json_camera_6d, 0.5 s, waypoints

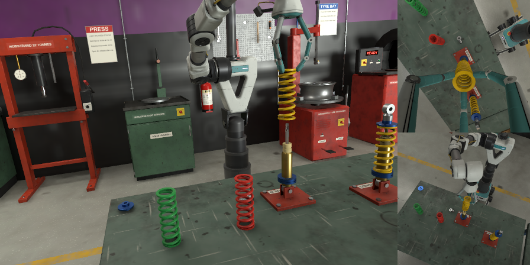R 266 -193 798, 8 97 24, 70 -23 68, 46, tips 0 -29 199, 26 15 199, -25 15 199. Base. Camera 470, -8 -97 -25
{"arm": {"position": [0.266, -0.193, 0.798], "rotation": [-0.711, -0.116, 0.693, 0.698, -0.228, 0.679], "gripper": 0.046, "thumb": [0.000, -0.029, 0.199], "index": [0.026, 0.015, 0.199], "middle": [-0.025, 0.015, 0.199]}, "base": [0.000, 0.000, 0.000]}

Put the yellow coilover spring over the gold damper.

{"arm": {"position": [0.270, -0.164, 0.805], "rotation": [-0.711, -0.110, 0.694, 0.697, -0.234, 0.677], "gripper": 0.031, "thumb": [0.000, -0.015, 0.196], "index": [0.006, 0.004, 0.194], "middle": [-0.006, 0.004, 0.193]}, "base": [0.000, 0.000, 0.000]}
